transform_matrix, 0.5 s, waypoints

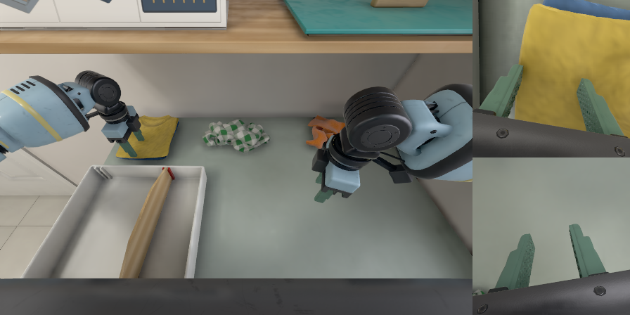R 400 -200 900, 0 -1 -100, -95 32 0, 40. L 599 334 829, 0 0 -100, 100 -1 0, 61. Base. Head 0 52. Camera 198 0 1278, 61 0 -79, 0 -100 0
right matrix: -0.319 -0.948 -0.001 0.400 -0.948 0.319 -0.011 -0.200 0.011 -0.003 -1.000 0.900; gripper: 0.040
left matrix: 0.013 1.000 0.001 0.599 1.000 -0.013 -0.002 0.334 -0.002 0.001 -1.000 0.829; gripper: 0.061
base: 0.000 0.000 0.000
head: 0.000 0.909

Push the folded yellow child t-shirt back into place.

right matrix: -0.319 -0.948 -0.001 0.400 -0.948 0.319 -0.012 -0.200 0.011 -0.003 -1.000 0.900
left matrix: -0.033 0.997 0.076 0.607 0.999 0.033 -0.004 0.314 -0.006 0.076 -0.997 0.845; gripper: 0.049
